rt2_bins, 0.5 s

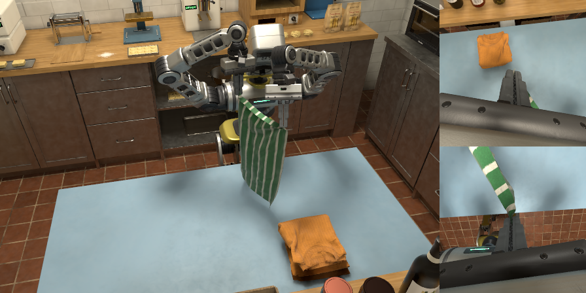R 278 -139 1258, 12 -1 -99, 16 -99 3, 3. L 503 -45 1256, 51 -9 -86, -32 -94 -8, 2. Base. Camera 1424 -397 1932, -78 12 -62, 18 98 -2

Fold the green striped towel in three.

0 135 132 128 119 126 193 245 104 185 129 118 148 190 249 128 128 128
